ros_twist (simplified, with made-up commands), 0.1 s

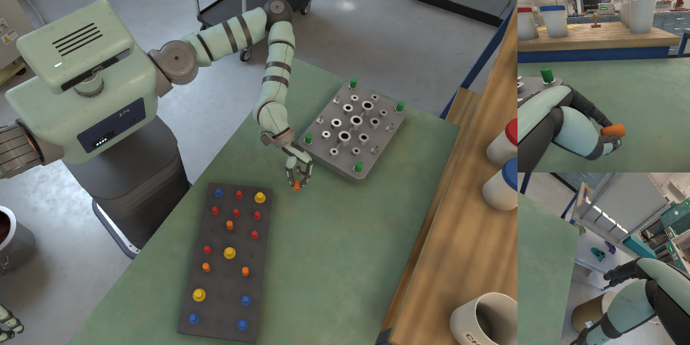R 507 -324 335, 0 0 -100, 98 -21 0, 81, tips 13 -10 103, 18 89 104, 3 90 105. L 566 285 36, 42 -51 -75, -78 -63 -1, 3, tips 13 -27 104, 13 -50 104, 5 -37 58. Base. Camera 845 -125 908, -37 35 -86, 68 74 1

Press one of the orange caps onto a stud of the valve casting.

right_twist: {linear: {x: 0.000, y: 0.000, z: 0.000}, angular: {x: 0.00, y: 0.00, z: 0.00}}
right_gripper: {position: 0.081}
right_thumb: {thumb_x: 0.000, thumb_y: 0.000, thumb_z: 0.000}
right_index: {index_x: 0.000, index_y: 0.000, index_z: 0.000}
right_middle: {middle_x: 0.000, middle_y: 0.000, middle_z: 0.000}
left_twist: {linear: {x: 0.001, y: 0.000, z: 0.043}, angular: {x: 0.57, y: 0.27, z: -0.16}}
left_gripper: {position: 0.000}
left_thumb: {thumb_x: 0.000, thumb_y: 0.000, thumb_z: 0.000}
left_index: {index_x: 0.000, index_y: 0.000, index_z: 0.000}
left_middle: {middle_x: 0.000, middle_y: 0.000, middle_z: 0.000}
cmd_vel: {linear: {x: 0.000, y: 0.000}, angular: {z: 0.00}}
